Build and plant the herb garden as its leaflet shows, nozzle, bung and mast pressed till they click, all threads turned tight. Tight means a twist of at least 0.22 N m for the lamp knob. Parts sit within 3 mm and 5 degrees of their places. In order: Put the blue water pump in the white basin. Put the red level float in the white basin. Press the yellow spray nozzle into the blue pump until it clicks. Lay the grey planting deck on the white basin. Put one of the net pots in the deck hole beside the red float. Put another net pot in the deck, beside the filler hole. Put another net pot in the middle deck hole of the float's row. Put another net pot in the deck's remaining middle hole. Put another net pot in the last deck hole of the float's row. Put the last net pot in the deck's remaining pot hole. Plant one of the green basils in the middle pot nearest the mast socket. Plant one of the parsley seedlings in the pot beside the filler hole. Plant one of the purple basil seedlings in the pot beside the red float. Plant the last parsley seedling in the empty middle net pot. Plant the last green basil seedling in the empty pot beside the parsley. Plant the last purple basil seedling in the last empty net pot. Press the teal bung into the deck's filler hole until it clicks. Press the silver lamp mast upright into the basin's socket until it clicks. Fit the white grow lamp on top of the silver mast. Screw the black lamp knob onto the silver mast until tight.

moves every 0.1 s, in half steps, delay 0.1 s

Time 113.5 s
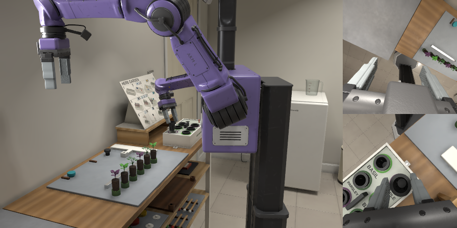C514 R500623685528588462420499439044e551554659 L416536480500600500508500600094e496489453

hold
hold
hold
R500508500
R500516500502500500500
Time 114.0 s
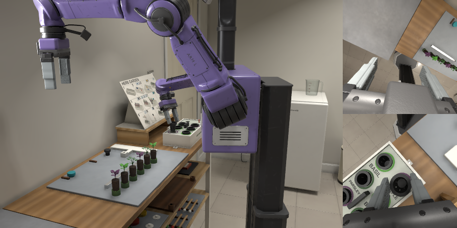C514 R500623685528588463421500439044e551554659 L416536479500600500508500600094e496489453

R500530500
R500542500
R500550500
R500552500
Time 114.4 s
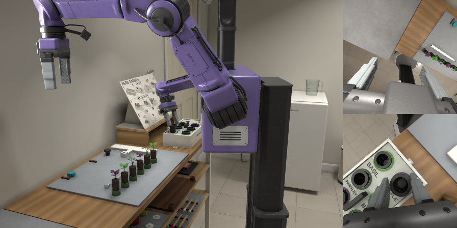C514 R500627685529588463421500439044e550554659 L416536479500600500508500600094e496489453

R500546500
R502536502
R502522502
hold
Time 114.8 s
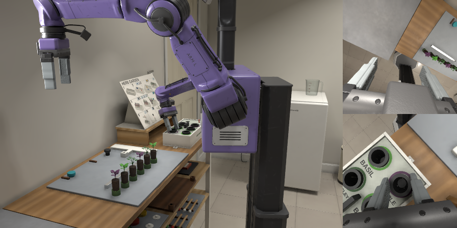C514 R501635686529589463421500439044e547554659 L416537480500600500508500600094e496489453

R500504500
hold
hold
R500502500500500500514
hold
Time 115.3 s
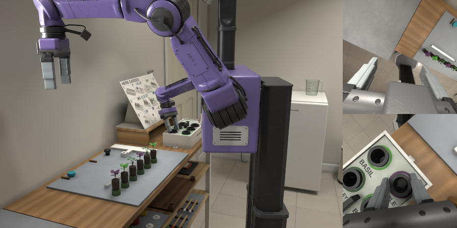C514 R501635686528589463421500439044e547554659 L416536479500600500508500600094e496489453

hold
hold
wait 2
R497482492498502498500
R492464479496504498500
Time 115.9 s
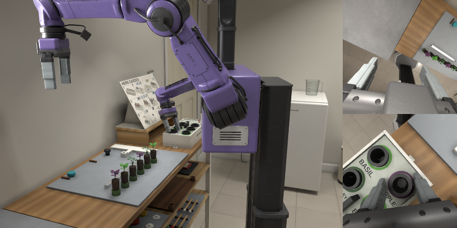C514 R501635686528589463421500439058e547554659 L416536479500600500508500600094e496489453

R481452444489514493500
R469450404481526488486
R458464369468540481500
R448478346458552476500
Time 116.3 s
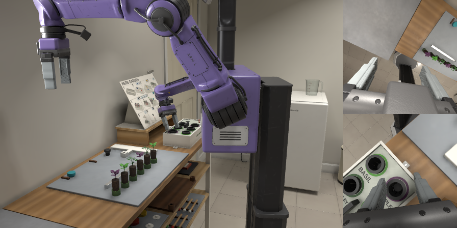C514 R498629677528586456416500445045e549554659 L416536480500600500508500600094e496489454

R443490337448562477500
R438498333442568477500
R436500333438570484500
R434502333439568488500
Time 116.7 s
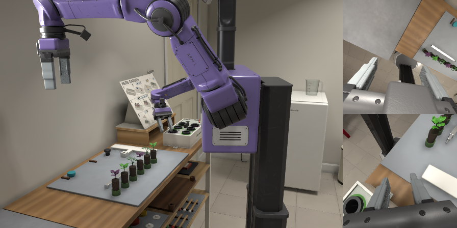C514 R489627653519568429404500473044e547554659 L416537480500600500508500600094e496489454

R437508339443562493500
R438514351449554497500
R451526382464542499500
R464534417476528500500
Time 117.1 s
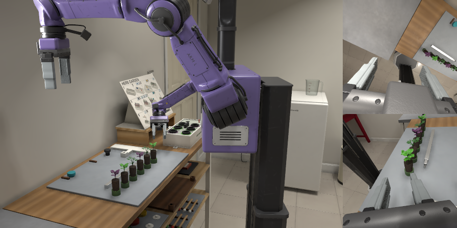C514 R481628632500547412400500500044e546555659 L416536479500600500508500600094e496489454

R480530454488516501500
hold
hold
R500504496
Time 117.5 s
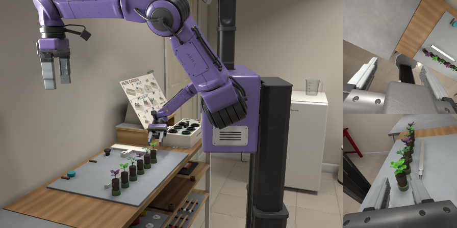C514 R476632622489537408401500512044e543555659 L416537480500600500508500600094e496489453

R502502498500502500500
hold
R500500500
R500500498
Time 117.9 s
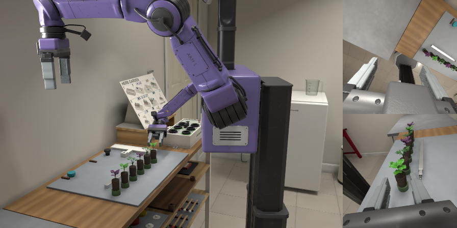C514 R476633621488537408401500513044e543555659 L416536479500600500508500600094e496489453

R499504490
R498508478
R495516462
R493520448
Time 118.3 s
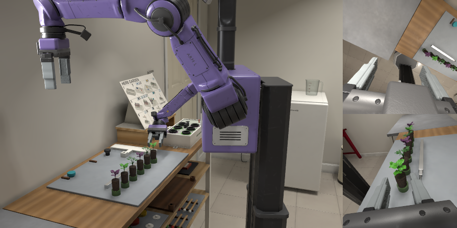C514 R476633620488537408401500513044e542556659 L416536480500600500508500600094e496489453

R493520448
R496518456
R497512472
R499506484
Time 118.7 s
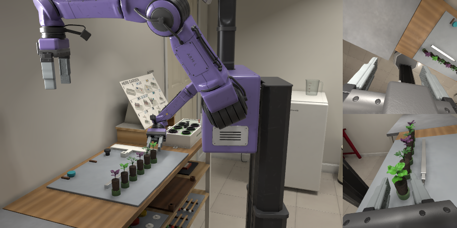C514 R475636613488537408401501513044e540556659 L416537479500600500508500600094e496489453

hold
R500500498500500500480
hold
hold
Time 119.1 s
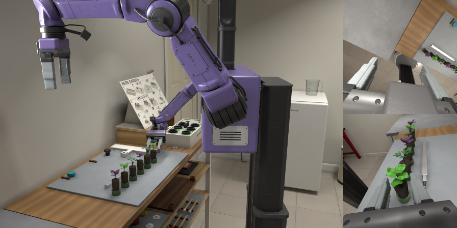C514 R474637611488537408401501513028e540556659 L416536479500600500508500600094e496489453

hold
hold
R500500500500500500495
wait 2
R500476500
R503452506
R514428539500510500500
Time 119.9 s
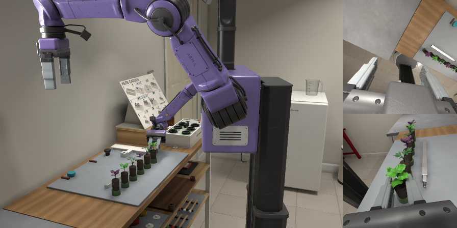C514 R474635611488537408401501513028e542556659 L416537480500600500508500600094e496489453

R527420578500522500500
R541428621500538500500
R550442648500552500500
R553458664498564500500
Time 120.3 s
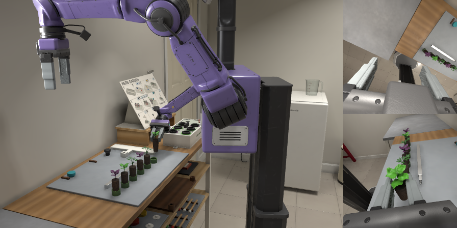C514 R479624625474538411404500528028e560555657 L416536479500600500508500600094e496489453

R552466672498574500500
R552470676498580500500
R555472678500584500500
R555470680500586500500
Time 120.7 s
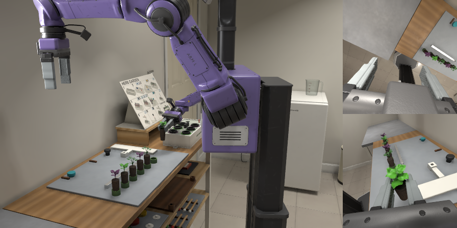C514 R487619651442537428422501563028e578555650 L416537479500600500508500600094e496489453

R557470682500586500500
R559470683500584500500
R561472683500580500500
R563480681500574500500
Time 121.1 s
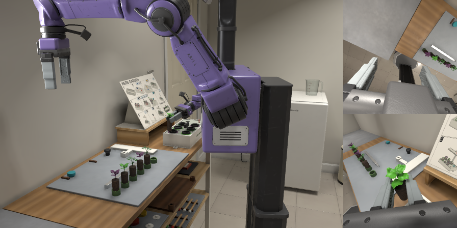C514 R495614679417537459456501590028e588554644 L416536479500600500508500600094e496489453

R560490675500564500500e507516493
R551510644500548502500
R538526605500532500500
R520528560500518500500
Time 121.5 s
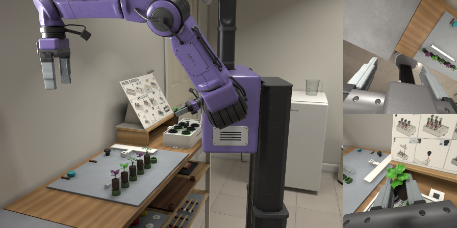C514 R504614702408537484483501599028e588557643 L416536479500600500508500600094e496489453

R509520529
hold
hold
hold
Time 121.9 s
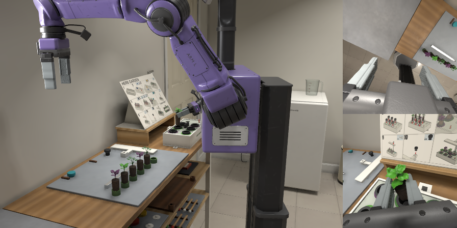C514 R505617706408537487487501599028e587558644 L416536480500600500508500600094e496489453

hold
R498510500502500498500
R498520500502500496500
R498536498
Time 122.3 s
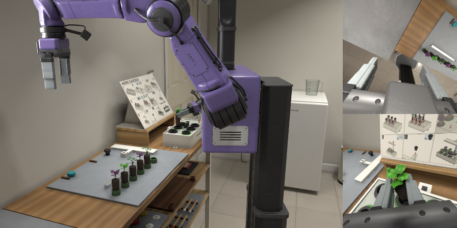C514 R505618706408538487487501599028e586559644 L416536480500600500508500600094e496489454

R500548498
R500556498
R502560500
R500554500
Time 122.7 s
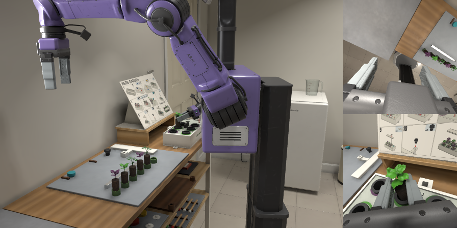C514 R505625705409539487487501599028e584562645 L416536479500600500508500600094e496489453

R500542500
R500526500
R500514500
hold
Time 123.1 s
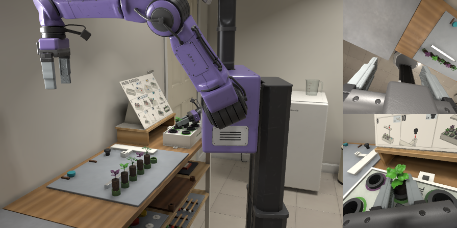C514 R505631705409539487487501599028e582565646 L416536480500600500508500600094e496489454

hold
hold
R500500500500500500510
R500500500500500500505
hold
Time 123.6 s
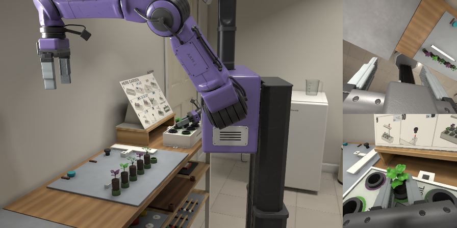C514 R505631705409539488487501599038e582565646 L416537479500600500508500600094e496489453

hold
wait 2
R524490504
R551478507
R577468511
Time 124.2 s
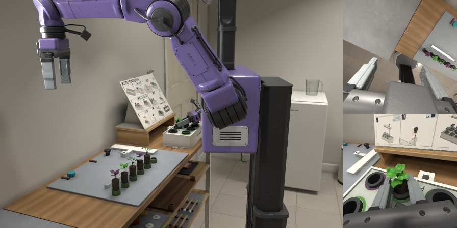C514 R506630706409539488487501599033e583564646 L416537479500600500508500600094e496489454

R587456510
R564428498500498500500e540462478
R528406481500494500500e544448474
R479408442500482500500e540444474
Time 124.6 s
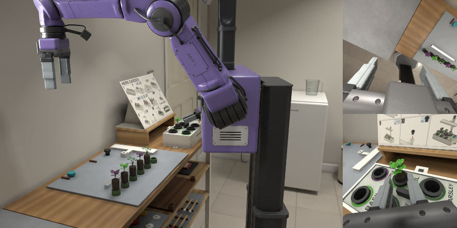C514 R517625707409539488487501599033e587561644 L416536480500600500508500600094e496489454

R443430403500470500500
R417466367500456500500
R410496350500448502511
R409516340500440502500
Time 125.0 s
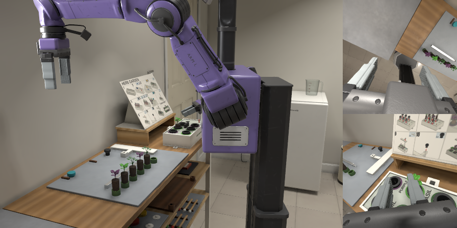C514 R510613693412540475473500596033e592553640 L416537479500600500508500600094e496489454

R413526337498434502500
R416528333498428502500e451508537
R418528333498426502500e438512544
R422528332498424502500e426514547
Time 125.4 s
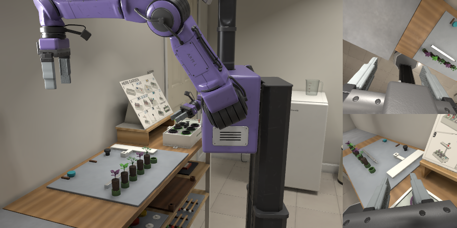C514 R498616672422539451447500585044e588552644 L416536480500600500508500600094e496489454

R426530334500426500500
R428528334500428500500
R431528336500430500500
R435528335500434500500
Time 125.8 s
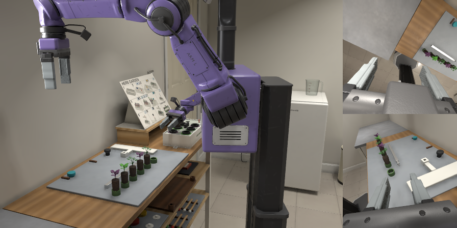C514 R487620648446538425419500558044e576554651 L416536479500600500508500600094e496489453

R435528337500440500500
R437534341500448500500
R440538351500456500500
R453544378500466500500
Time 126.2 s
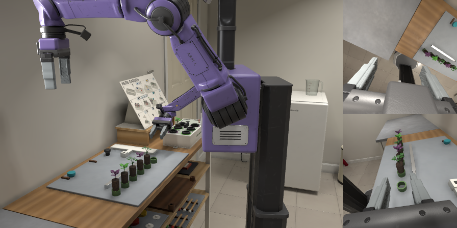C514 R475626620476538411403500526044e552555658 L416537479500600500508500600094e496489453

R466546411502478500500
R481538448
hold
hold
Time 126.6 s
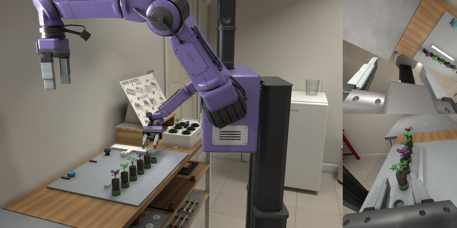C514 R469632606488538408401500513044e539555659 L416537479500600500508500600094e496489453

hold
hold
R500500500500500500500
R498500498
R497504490
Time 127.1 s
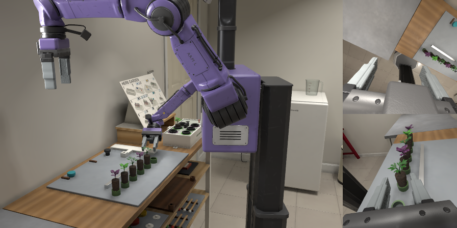C514 R469633606488538408401500513044e538555659 L416537479500600500508500600094e496489453

R496508480
R497516462
R493520448
R493520446498498500500
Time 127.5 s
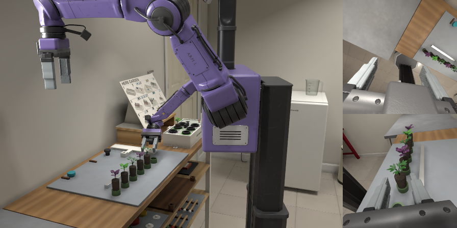C514 R469634603488538408401500513044e536555658 L416536480500600500508500600094e496489453

R494518454
R497512470
hold
hold
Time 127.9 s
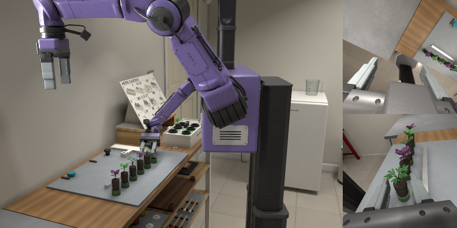C514 R468636596489537408401500512044e532556658 L416537479500600500508500600094e496489453

R500500500500502500481
R500500500
hold
hold
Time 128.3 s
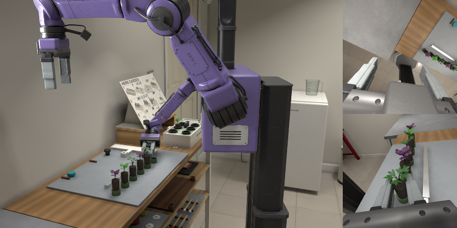C514 R468637596488537408401500513028e532556658 L416536479500600500508500600094e496489453

R500500500500500500495
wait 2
R500478500
R501454506
R503426536500510500500
R509414575500520500500
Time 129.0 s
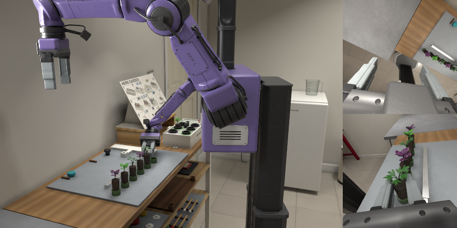C514 R468633596488538408401500513028e536555659 L416537480500600500508500600094e496489453

R515420617500538500500
R521432645500550500500
R525446662498562500500
R526452670498572500500e649502460
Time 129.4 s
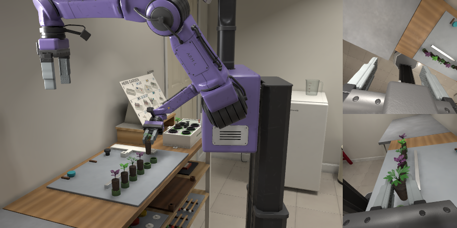C514 R470622612471538412405500532028e559556657 L416536479500600500508500600094e496489453

R530456674498580500500e642498449
R534458678500588500500
R539458679500594500500
R545458681500598500500
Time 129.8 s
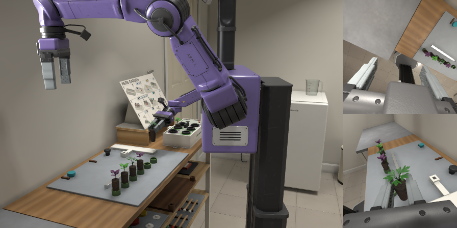C514 R474615638438538431426501567028e580555649 L416536479500600500508500600094e496489454

R551458682500600500500
R555458682500600500500
R561460683500600500500e578488429
R567460681500598500500
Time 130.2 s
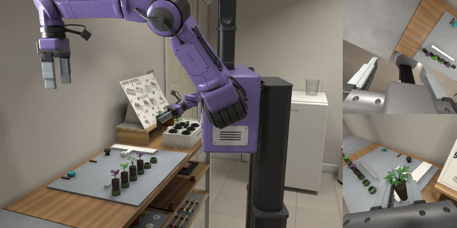C514 R481609665413538470468501595028e594553638 L416536480500600500508500600094e496489454

R575458680502596500500
R583458677500594500500
R588458673502588500500
R594462668502582500500
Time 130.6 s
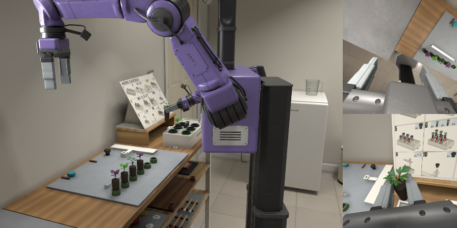C514 R493603692409538514516501599028e601550631 L416536479500600500508500600094e496489454

R597476664502574500500
R597496656500566500500
R582544627500550500500
R561588591500534500500
